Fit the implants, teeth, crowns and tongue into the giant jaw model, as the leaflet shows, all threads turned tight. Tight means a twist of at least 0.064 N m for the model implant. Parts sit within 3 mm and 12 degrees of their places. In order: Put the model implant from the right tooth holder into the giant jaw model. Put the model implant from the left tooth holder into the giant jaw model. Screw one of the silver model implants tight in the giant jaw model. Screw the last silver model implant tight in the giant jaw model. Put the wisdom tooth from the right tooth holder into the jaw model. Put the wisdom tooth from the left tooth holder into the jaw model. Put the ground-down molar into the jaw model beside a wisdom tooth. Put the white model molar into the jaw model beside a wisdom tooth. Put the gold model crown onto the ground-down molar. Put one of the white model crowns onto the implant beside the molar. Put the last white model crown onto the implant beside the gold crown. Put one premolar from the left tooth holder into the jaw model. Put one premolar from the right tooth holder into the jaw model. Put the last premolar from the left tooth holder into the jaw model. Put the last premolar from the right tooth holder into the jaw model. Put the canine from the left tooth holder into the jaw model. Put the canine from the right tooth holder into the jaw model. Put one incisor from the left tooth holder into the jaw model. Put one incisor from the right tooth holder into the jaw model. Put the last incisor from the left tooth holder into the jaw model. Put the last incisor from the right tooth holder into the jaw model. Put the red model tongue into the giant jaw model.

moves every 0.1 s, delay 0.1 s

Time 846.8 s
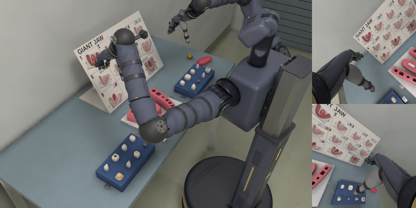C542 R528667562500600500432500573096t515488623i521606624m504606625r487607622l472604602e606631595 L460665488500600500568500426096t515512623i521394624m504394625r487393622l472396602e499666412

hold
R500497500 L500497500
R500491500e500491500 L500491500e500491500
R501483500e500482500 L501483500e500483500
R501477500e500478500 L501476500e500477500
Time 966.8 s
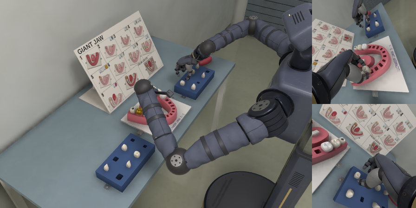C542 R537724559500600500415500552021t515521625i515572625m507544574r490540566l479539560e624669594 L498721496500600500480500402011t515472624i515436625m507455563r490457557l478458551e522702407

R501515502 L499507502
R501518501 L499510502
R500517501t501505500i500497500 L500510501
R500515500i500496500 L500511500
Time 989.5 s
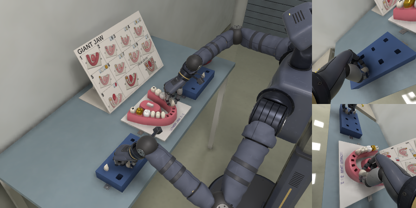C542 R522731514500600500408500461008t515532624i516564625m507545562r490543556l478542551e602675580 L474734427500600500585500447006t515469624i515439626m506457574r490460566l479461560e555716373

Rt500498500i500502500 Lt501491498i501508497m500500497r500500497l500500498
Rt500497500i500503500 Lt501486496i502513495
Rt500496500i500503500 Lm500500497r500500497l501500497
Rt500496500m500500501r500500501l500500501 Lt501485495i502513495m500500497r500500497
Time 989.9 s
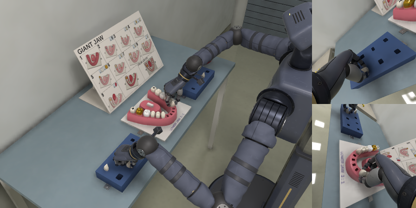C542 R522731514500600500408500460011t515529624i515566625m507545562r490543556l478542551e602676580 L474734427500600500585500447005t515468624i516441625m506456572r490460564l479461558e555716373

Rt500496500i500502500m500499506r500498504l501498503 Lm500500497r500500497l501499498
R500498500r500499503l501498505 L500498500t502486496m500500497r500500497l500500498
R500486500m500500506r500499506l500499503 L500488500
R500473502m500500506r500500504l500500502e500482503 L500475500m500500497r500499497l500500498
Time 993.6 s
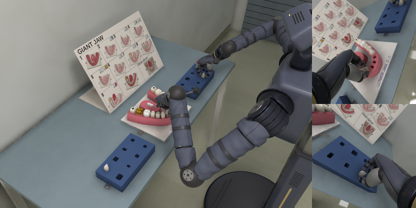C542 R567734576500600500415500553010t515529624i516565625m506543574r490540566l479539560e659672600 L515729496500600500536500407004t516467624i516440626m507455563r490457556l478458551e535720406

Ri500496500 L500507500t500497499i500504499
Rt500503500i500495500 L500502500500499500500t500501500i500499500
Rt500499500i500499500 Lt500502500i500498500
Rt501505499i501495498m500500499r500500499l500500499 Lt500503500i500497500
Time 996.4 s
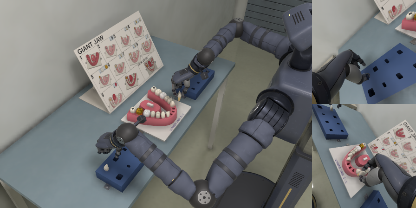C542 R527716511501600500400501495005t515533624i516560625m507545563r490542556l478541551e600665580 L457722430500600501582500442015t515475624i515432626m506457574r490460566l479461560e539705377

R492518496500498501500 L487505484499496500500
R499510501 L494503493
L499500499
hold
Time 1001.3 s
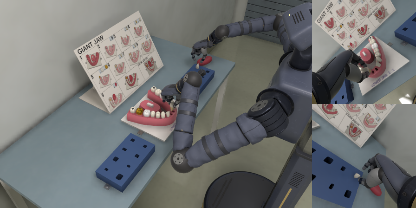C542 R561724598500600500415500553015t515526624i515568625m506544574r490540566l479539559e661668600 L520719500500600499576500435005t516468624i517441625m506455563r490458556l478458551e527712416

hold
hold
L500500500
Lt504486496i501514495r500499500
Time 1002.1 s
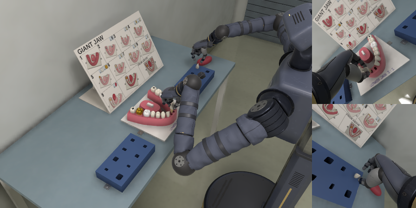C542 R560724598499600500415499553015t515526624i515568625m506544574r490540566l479539559e661668600 L519721499500600500577500436005t518468624i516441625m506455563r490457556l478458551e528714414

R501518499499500499500 L499503500500493500500t501486496
R500516500t500503500i500496500 L499505500500494500500
R500515500t500504500i500495500 L499507500
R501513499t500504500i500495500 L500509500500499500500
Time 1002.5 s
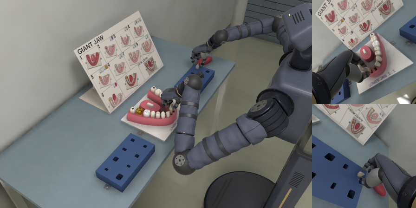C542 R561732597501600499415501552013t515527624i515566625m506544574r490540566l479539559e660670600 L519723499500600500582500443005t518468624i516441625m506455563r490457556l478458551e529715416

R501507500t500504500i501495500 L500511500t500486496
R500502500i501495500 L501512500
Rt500503500i501495500 L501513500
Rt499500500i500498499 L500512500t500490497i501511496
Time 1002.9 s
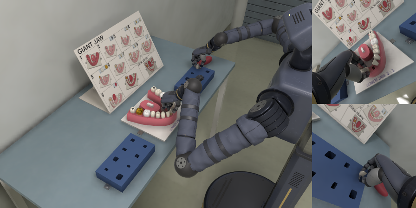C542 R561734597500600500415500552007t515531624i516561626m506544574r490540566l479539559e660671600 L519728499500600500583500444005t517468624i516441625m506455563r490457556l478458551e530717414

Rt500506499i500494498m500500499 L500507500t500497499i500504499
Rt501511497i501489496m500500497r500500497l501500498 Lt500501500i500499500
Rt502514495i502487495 L500500500500499500500t500502500i500498500
Rm500500497r500500497l501500497 Lt500503500i500497500
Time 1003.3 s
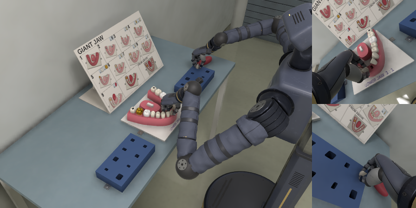C542 R561734597500600500415501552005t515532624i516560625m506544572r490540564l479539558e660671600 L519731499500600500583500444007t516470624i516440626m506455563r490457556l478458551e532718413

Rt501514496i502486496m500500497r500500497 Lt501504500i500496500
Ri502487496m500500497l501500497 Lt500505500i500493500m500499503r500501502l500502504
Rm500500497r500500497 Lt499502500m500501505r500502506l500501503
Rm500500497l500500498 Li499497500m500501508r500501504l501502506
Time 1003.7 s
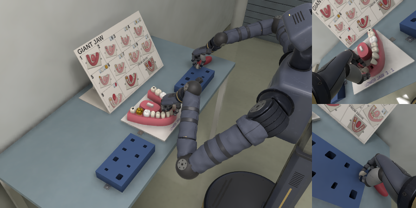C542 R561734597500600500415501552005t515532624i516559625m506544569r490540561l479539555e660671600 L519731499500600500583500444015t517475624i516434626m506455565r490458558l478460553e532718413

R500498500m500500497r500501497l500501498 L500499500m500500505l501500503
R500488500 L500493500t499500500m500499504r500500502l500500503
R500474500m500500497r500501498l500501499 L499485499500501500500m500500502l500500502
R501458500 L497479497501502500500m500500502r500500502
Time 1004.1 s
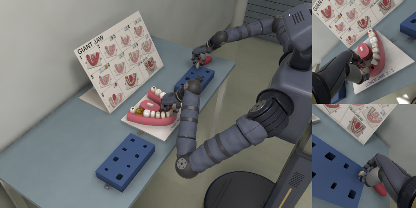C542 R561731597500600499415501553005t515532624i516559625m506545565r490541558l479540552e660671600 L519729499500600500583500444016t515475624i515432626m507456572r490459562l478460557e531718414

R499449497e501482501 L494475495500503500500t500504500i500496500m500500502r500500502l501500501
R492455481m500500499r500501499l500501499e490483501 L491472492500505500500t500512500i500488500r500500502l501500501e494492501
R485468463500498500500e477488501 L488470491500506500500t500518500i500482500m500501501e488483495
R479483451e467492500 L486469490500507499500r500501501
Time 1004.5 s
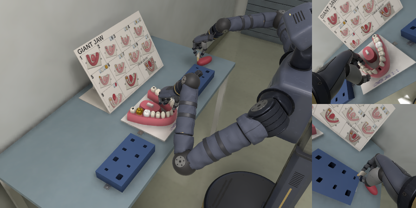C542 R559711592500600500415500552005t515532624i516559625m506545563r490542557l478541551e659664600 L516717497500600500579501439028t515482625i515423626m507456574r490459565l479460559e528714414

R477494445500498500500r500501499l500501499 L484467488500508500500r500501501
R477500443500497500500 L485469489500507500500e487474487
R477501443500497500500 L487472490500506500500r500500501e488472486
R477502443500498500500 L489476491500506500500
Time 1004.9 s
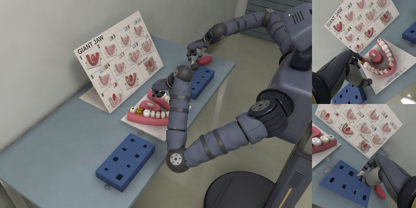C542 R549709568500600500413500549005t515532624i516559625m506545563r490542556l478542550e642662599 L509703492500600500573500431043t515493624i515413626m507457574r490460566l479460559e522703410

R476502443500498500500 L490480492500505500500
R476502443500497500500e448497479 L492484494500504500500
R477502443500497500500 L494489496500503500500
R478501443500498500500 L497494497
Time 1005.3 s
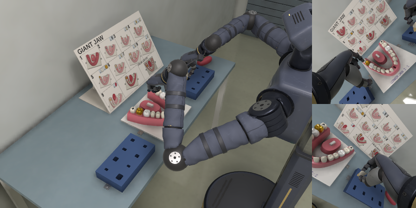C542 R538710542500600500411500545005t515532624i516559625m506545563r490543556l478542550e619661592 L505695489500600500567500426043t515494624i515413626m507457574r490460566l479460559e519697407

R477501443499498500500
R477502444500497501500e457500464
R478505445500497501500e459500459
R481514452e467505463
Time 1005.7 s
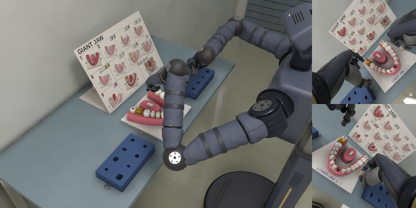C542 R528711517500600500409500542005t515532624i516559625m506545563r490543556l478542550e598662577 L505694488500600500567500425043t515494624i515413626m507457574r490460566l479460559e519696407

R485523462500498500500
R492525479
R498521495
R501512501
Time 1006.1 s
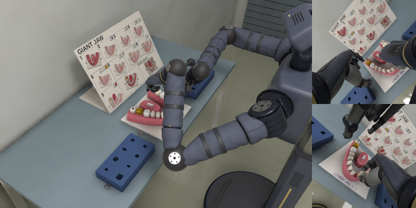C542 R522720503500600500408500540005t515532624i516559625m506545563r490543556l478542550e586666564 L505694488500600500567500425043t515494624i515413626m507457574r490460566l479460559e519696407

hold
hold
R500500500
hold
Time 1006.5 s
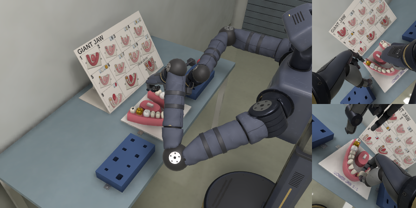C542 R522722503500600500408500540005t515532624i516559625m506545563r490543556l478542550e586668564 L505694488500600500567500425043t515494624i515413626m507457574r490460566l479460559e519696407

hold
hold
hold
R499504500
R498507501
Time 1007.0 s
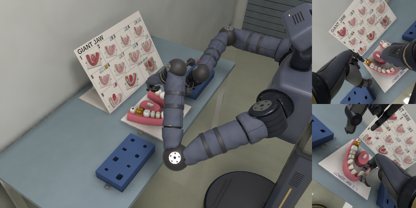C542 R522722504500600500408500540005t515532624i516559625m506545563r490543556l478542550e587668564 L505694488500600500567500425043t515494624i515413626m507457574r490460566l479460559e519696407

R498509501
R499509501
R500510500
R501512500
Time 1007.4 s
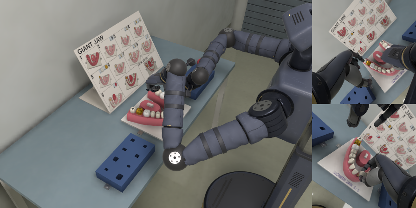C542 R522726504500600500408500540005t515532624i516559625m506545563r490543556l478542550e587670564 L505694488500600500567500425043t515494624i515413626m507457574r490460566l479460559e519696407

R501513500
R500511500t502511497i502490497
R500507500t500504499i500497499
Rt500499500i500501500
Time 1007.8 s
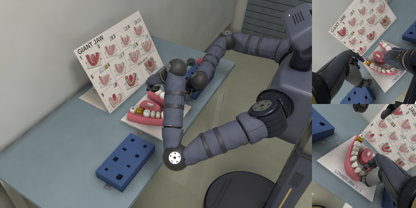C542 R522731504500600500408500540005t515532624i516559625m506545563r490543556l478542550e587673563 L505694488500600500567500425043t515494624i515413626m507457574r490460566l479460559e519696407

Rt500498500i500502500
Rt500497500i500503500
Rt500496500i499504500
Rt500495500i499506500m500501503r500500503l500498504
Rt500497500m500499504r500499503l500499503
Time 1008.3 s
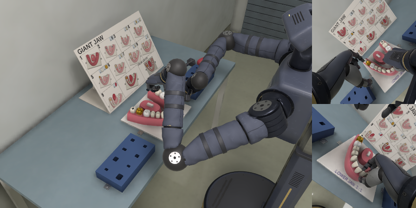C542 R522732504500600500408500540011t515528624i515563626m506545563r490543556l478542550e587674563 L505694488500600500567500425043t515494624i515413626m507457574r490460566l479460559e519696407

Rt500499500m500499508r500498507l501498505
R500497500m500500505r500499504l501499502
R500487500m500501504l500500502e499490500
R501477502m500500502r500500502l500500502e501483504
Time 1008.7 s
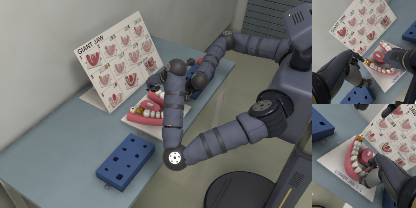C542 R522731504500600500408500540016t515525624i515568626m507544570r490541562l479540555e587673563 L505694488500600500567500425043t515494624i515413626m507457574r490460566l479460559e519696407

R509471515500499500500m500500502
R517471531t500496500i500504500m500500502r500500502l500500502
R523480544500498500500t500488500i500512500r500500502l500500502
R527491550t500480500i500520500m500500502e541494542
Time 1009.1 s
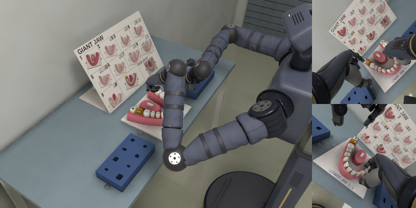C542 R525720511499600500408499539017t515525624i515569626m507544573r490541564l478540558e591666570 L505694488500600500567500425043t515494624i515413626m507457574r490460566l479460559e519696407

R528495553499498499500l501500501e547495541
R528497552500497499500t500490500e552496538
R529498552e555497533
R529498552500498500500e558498528
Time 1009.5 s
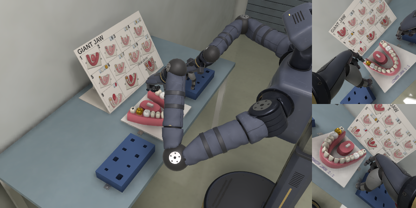C542 R538717534500600500407500536046t515505624i515589626m507544574r490541565l479540559e612664588 L505694489500600500567500425043t515494624i515413626m507457574r490460566l479460559e519696407

R529498553500498500500e560500523
R528497552500498500500e560499517
R526497549500498500500e555499511
R524498544500498500500e548499505
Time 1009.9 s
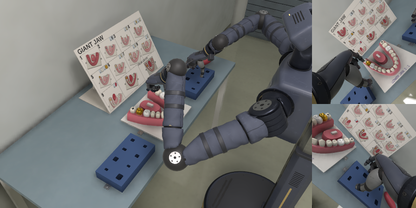C542 R550716557499600500406500533048t515504625i515589626m507544574r490541566l479540559e638663599 L505694489500600500567500425043t515494624i515413626m507457574r490460566l479460559e519696407

R518499533 L500500500
R511499522500499499500
R505499511
hold
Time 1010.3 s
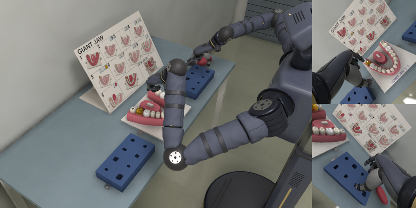C542 R559715572500600500405500531048t515504625i515589626m507544574r490541566l479540559e655663600 L505694489500600500567500425043t515494624i515413626m507457574r490460566l479460559e519696407

hold
hold
B500500499
B500500493
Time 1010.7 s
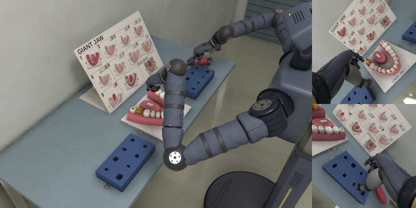C542 R559715573500600500405500531048t515504625i515589626m507544574r490541566l479540559e656663600 L505694489500600500567500425043t515494624i515413626m507457574r490460566l479460559e519696407

B500500482
B500500470
R502500501 B500500458
L501499502 B500500448
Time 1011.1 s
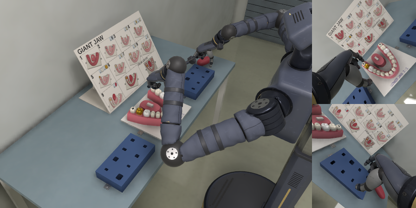C542 R565715576500600500406500535048t515504625i515589626m507544574r490541566l479540559e663663599 L506694495500600500563500422043t515494624i515413626m507457574r490460566l479460559e517696413

B500500439
R501500501 L501500501 B500500433
B500500428
B500500425
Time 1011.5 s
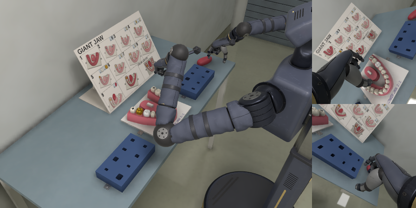C542 R587715588500600500414500552048t515504625i515589626m507544574r490541566l479540559e688663593 L515694519500600500548500412043t515494624i515413626m507457574r490460566l479460559e510696436

B500500425
B500500427
B500500430
B500500435
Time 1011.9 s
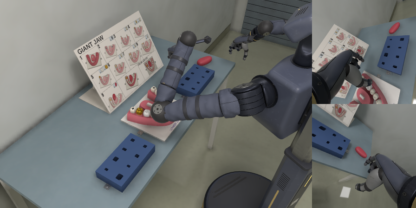C542 R618715597500600500429500570048t515504625i515589626m507544574r490541566l479540559e717663578 L532694546500600500526500404043t515494624i515413626m507457574r490460566l479460559e508696467

B500500443
B500500453
R499500499 L499500499 B500500464
R498500499 B500500476
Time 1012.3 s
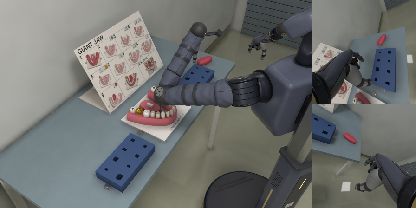C542 R643715599500600500442500582048t515504625i515589626m507544574r490541566l479540559e736663562 L549694564500600500509500400043t515494624i515413626m507457574r490460566l479460559e511696490

B500500488
R498499500 L498500499
hold
hold
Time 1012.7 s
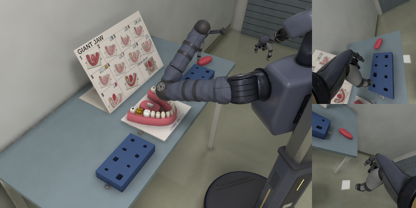C542 R649715598500600500446500584048t515504625i515589626m507544574r490541566l479540559e741663558 L553694568500600500504500400043t515494624i515413626m507457574r490460566l479460559e512696496

hold
L501501502
L504506510500497500500
L508513520500494500500
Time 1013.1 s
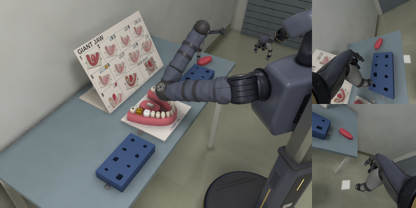C542 R648715598500600500446500584048t515504625i515589626m507544574r490541566l479540559e740663558 L553695568500600500504500400043t515494624i515413626m507457574r490460566l479460559e512696495

L512520533500491500500
L516526542500488500500
L518530547500487500500
L519531549501487500500
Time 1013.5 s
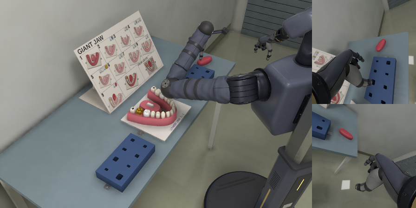C542 R648715598500600500446500584048t515504625i515589626m507544574r490541566l479540559e740663558 L558703581500600500517500402043t515494624i515413626m507457574r490460566l479460559e520699505

L519530549501486500500
L519530549501486501500
L519531549501486501500
L519531548501486500500
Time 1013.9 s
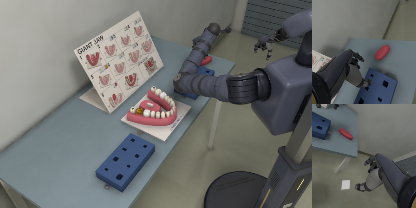C542 R648715598500600500446500584048t515504625i515589626m507544574r490541566l479540559e740663558 L566717603500600499537499407043t515494624i515413626m507457574r490460566l479460559e535702519

L518529545501487500500
L516527541501489500500
L511521530502492500500
L507515518502494501500
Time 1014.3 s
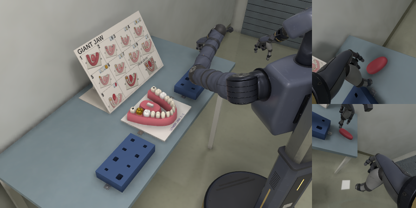C542 R648715598500600500446500584048t515504625i515589626m507544574r490541566l479540559e740663558 L574730623500600499554499416043t515494624i515413626m507457574r490460566l479460559e554699531

L503507508
L500502502
hold
hold
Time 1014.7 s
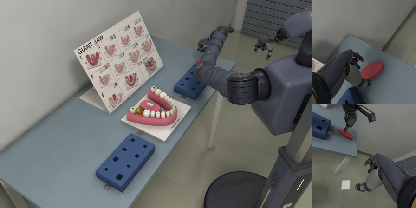C542 R648715598500600500446500584048t515504625i515589626m507544574r490541566l479540559e740663558 L576733628500600500558500419043t515494624i515413626m507457574r490460566l479460559e560698533

hold
hold
L500500500
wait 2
L501507500
L501515500500500499500
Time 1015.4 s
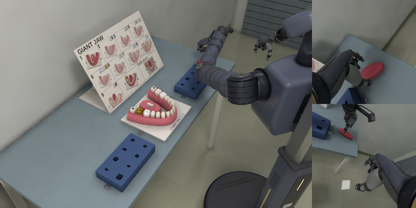C542 R648715598500600500446500584048t515504625i515589626m507544574r490541566l479540559e740663558 L576734628500600501558501419043t515494624i515413626m507457574r490460566l479460559e560698533

L500518500
L500516501t500496500i500503500
L500515500t500495500i500504500
L500513499i500504500
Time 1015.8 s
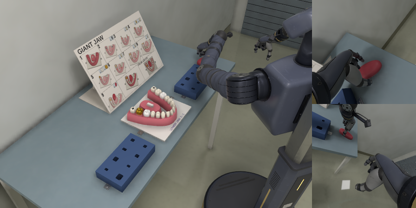C542 R648715598500600500446500584048t515504625i515589626m507544574r490541566l479540559e740663558 L576742628501600500558500419041t515492624i515415626m507457574r490460566l479460559e561700532

L500507499t500496500i500504500
Lt500496500i500505500
hold
Lt500497500i500505500
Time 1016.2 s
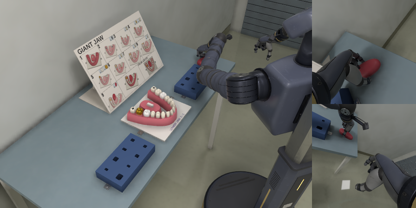C542 R648715598500600500446500584048t515504625i515589626m507544574r490541566l479540559e740663558 L576744628500600500558500419033t515487624i515420626m507457574r490460566l479460559e561702532

hold
Lt501489499i501511499m500500498r500500497l500500498
L500498500t501481497i502518497m500500497
L500487500t501480496i502519496m500500497r500500497l501500497e496493503
L499475498500501500500t501478496i502521496m500500497r500500497
L491469485500504500500m500500497l501499498
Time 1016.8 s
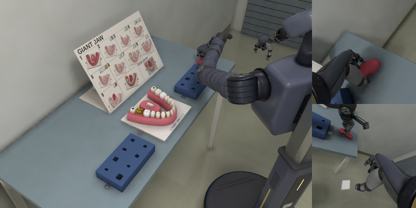C542 R648715598500600500446500584048t515504625i515589626m507544574r490541566l479540559e740663558 L576742628501600500558500419030t515485624i515422626m507457571r490460563l479460557e561701532

L483470470499508500500i502521496m500500497r500500497l500500498
L475477458499512500500m500500497l500500498
L471486450500514500500m500500497r500499497l500500498
L469493447500515500500e447511455
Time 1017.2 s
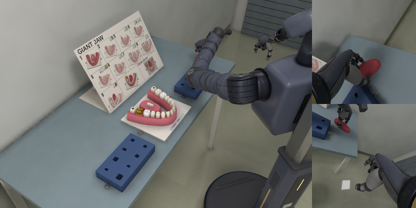C542 R648715598500600500446500584048t515504625i515589626m507544574r490541566l479540559e740663558 L570730617500600500549500413030t515485624i515422625m507457567r490460560l479460554e546703525

L470495447499515500500t502478496m500500497r500499498l500499498
L470494447499515499500
L470494446499515499500m500499498r500499498
L469495447499515500500
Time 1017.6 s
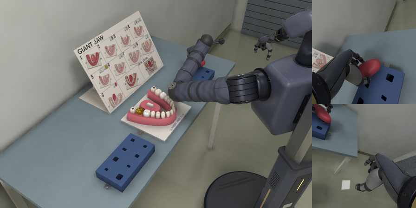C542 R648715598500600500446500584048t515504625i515589626m507544574r490541566l479540559e740663558 L556727593500600501528501404030t515485624i515422625m507457564r490459557l478459552e524707504

L467495448499515500500
L465494450499515500500
L464494451499516499500
L462495452499516499500
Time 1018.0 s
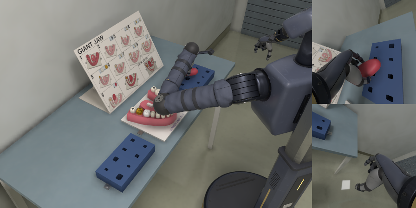C542 R648715598500600500446500584048t515504625i515589626m507544574r490541566l479540559e740663558 L542725571499600501506501400031t515485624i515422625m507456563r490458556l478459551e509701478

L460494453500515500500
L459494454500515500500
L459494456499515499500
R501500500 L459494458499515499500
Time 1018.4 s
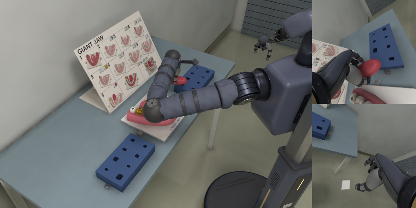C542 R648715598500600500446500584048t515504625i515589626m507544574r490541566l479540559e740663558 L525722550499600500482500402031t515485624i515422625m507456563r490458556l478459551e500681449

L458493458500515499500e509423470
L456493458501515500500
L456496458501514500500
L462508462500512500500
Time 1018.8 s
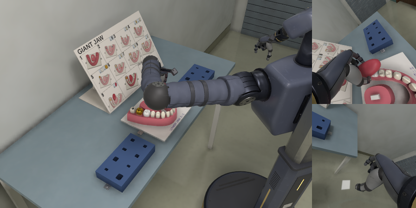C542 R649715598500600500446500584048t515504625i515589626m507544574r490541566l479540559e741663558 L507720531500600500460500408031t515485624i515422625m507456563r490458556l478459551e503650435

L470518470500510500500
R499500500 L483523483499506500500
L495521495
L500512500
